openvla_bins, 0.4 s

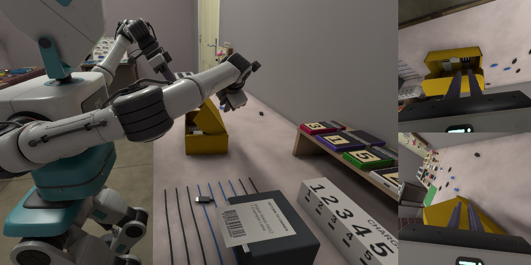R 100 -102 787, 0 26 97, 45 86 -23, 20. L -71 -149 792, 51 74 43, -10 -45 89, 20. Camera 405, -1 -89 -46

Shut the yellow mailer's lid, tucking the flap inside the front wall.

127 115 154 132 121 130 40 128 128 128 128 128 128 40
